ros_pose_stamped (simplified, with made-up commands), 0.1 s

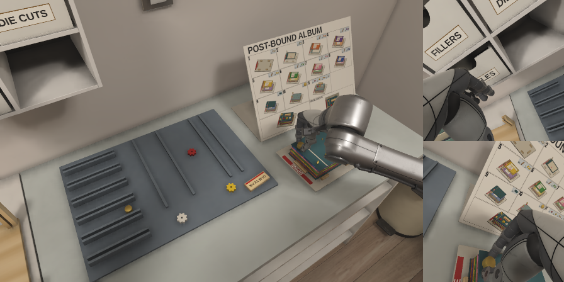R 507 -397 849, 0 1 -100, 85 -53 0, 6, tips 16 34 134, 18 65 135, 7 49 68, -11 46 61. L 673 250 1166, 0 0 -100, -100 0 0, 104, tips 9 10 133, 25 -112 135, 7 -113 135, -11 -113 131. Base. Camera 253 168 1473, 51 -44 -74, -65 -76 0
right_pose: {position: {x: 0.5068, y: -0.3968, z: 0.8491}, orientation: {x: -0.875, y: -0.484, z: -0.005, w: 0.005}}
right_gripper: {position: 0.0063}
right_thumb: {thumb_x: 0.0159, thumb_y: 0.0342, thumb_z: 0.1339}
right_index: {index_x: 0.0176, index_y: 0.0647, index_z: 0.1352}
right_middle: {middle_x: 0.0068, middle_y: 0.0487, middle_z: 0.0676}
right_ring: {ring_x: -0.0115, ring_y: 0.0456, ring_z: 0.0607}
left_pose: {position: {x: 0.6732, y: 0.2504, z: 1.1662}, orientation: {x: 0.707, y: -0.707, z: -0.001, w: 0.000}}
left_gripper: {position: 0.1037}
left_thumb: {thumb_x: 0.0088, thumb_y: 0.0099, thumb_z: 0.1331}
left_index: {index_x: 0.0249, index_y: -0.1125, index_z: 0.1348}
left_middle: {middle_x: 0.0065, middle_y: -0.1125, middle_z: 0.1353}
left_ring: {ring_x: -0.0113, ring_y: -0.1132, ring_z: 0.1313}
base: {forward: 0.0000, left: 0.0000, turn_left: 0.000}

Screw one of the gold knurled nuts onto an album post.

right_pose: {position: {x: 0.5065, y: -0.3956, z: 0.8502}, orientation: {x: -0.947, y: -0.320, z: -0.002, w: -0.001}}
right_gripper: {position: 0.0000}
right_thumb: {thumb_x: 0.0169, thumb_y: 0.0402, thumb_z: 0.1319}
right_index: {index_x: 0.0186, index_y: 0.0597, index_z: 0.1332}
right_middle: {middle_x: 0.0068, middle_y: 0.0487, middle_z: 0.0675}
left_pose: {position: {x: 0.6734, y: 0.2509, z: 1.1660}, orientation: {x: 0.707, y: -0.707, z: -0.001, w: 0.000}}
